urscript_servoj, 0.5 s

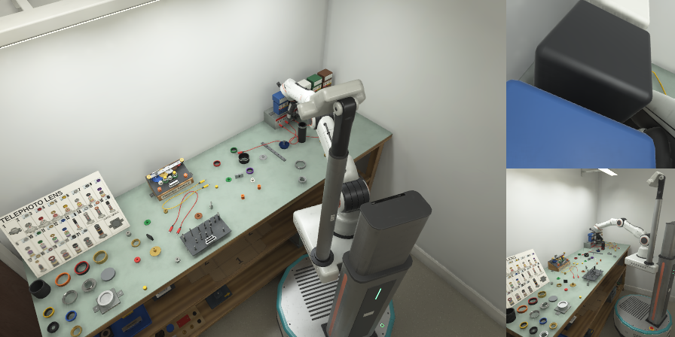R joints 2 61 50 -44 68 72, 865 -81 855, 10 25 -96, 22 -95 -23, 0, tips 23 52 154, 28 82 157, 9 64 89, -14 61 79, -31 60 73. Torso joints 513. Base. Camera -634 519 2110, 68 -15 -72, -28 -96 -7
servoj([0.0332, 1.0624, 0.8651, -0.7649, 1.1883, 1.2516])
rq_move(255)
set_thumb([0.023, 0.052, 0.154])
set_index([0.028, 0.082, 0.157])
set_middle([0.009, 0.064, 0.089])
set_ring([-0.014, 0.061, 0.079])
set_little([-0.031, 0.060, 0.073])
set_torso([0.513])
set_base([0.000, 0.000, 0.0000])

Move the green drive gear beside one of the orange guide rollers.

servoj([-0.0212, 0.8458, 1.0609, -0.7916, 1.4213, 1.4726])
rq_move(236)
set_thumb([0.024, 0.044, 0.155])
set_index([0.026, 0.089, 0.157])
set_middle([0.009, 0.063, 0.103])
set_ring([-0.014, 0.056, 0.089])
set_little([-0.030, 0.057, 0.079])
